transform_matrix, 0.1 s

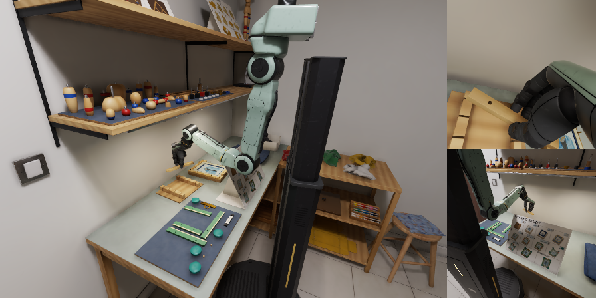R 540 -182 182, -2 1 -100, 76 -65 -2, 14, tips 19 37 149, 31 70 151, 8 71 150, -13 52 67. Base. Camera 55 855 741, 19 -91 -38, -98 -22 3
matrix: 0.649 0.761 -0.017 0.540 0.761 -0.649 0.007 -0.182 -0.005 -0.017 -1.000 0.182; gripper: 0.014; thumb: 0.019 0.037 0.149; index: 0.031 0.070 0.151; middle: 0.008 0.071 0.150; ring: -0.013 0.052 0.067
base: 0.000 0.000 0.000

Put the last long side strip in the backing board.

matrix: 0.814 0.581 -0.030 0.543 0.581 -0.814 0.001 -0.243 -0.024 -0.019 -1.000 0.190; gripper: 0.000; thumb: 0.020 0.045 0.147; index: 0.030 0.065 0.149; middle: 0.008 0.068 0.148
